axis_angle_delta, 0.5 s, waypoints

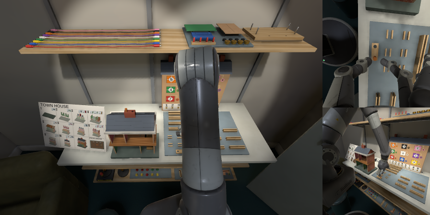R 447 -157 73, 13 18 -98, 96 -28 7, 23, tips 0 -24 176, 30 125 157, 0 22 178, -30 125 157. Base. Camera 18 132 890, 68 -21 -70, -30 -96 0

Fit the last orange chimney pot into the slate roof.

position: -0.2 0.1 -3.4; rotation: 0.48 0.85 -0.21 0.1; thumb: 0.0 0.0 0.0; index: 0.0 0.0 0.0; middle: 0.0 0.0 0.0; ring: 0.0 0.0 0.0
base: 0.0 0.0 0.0
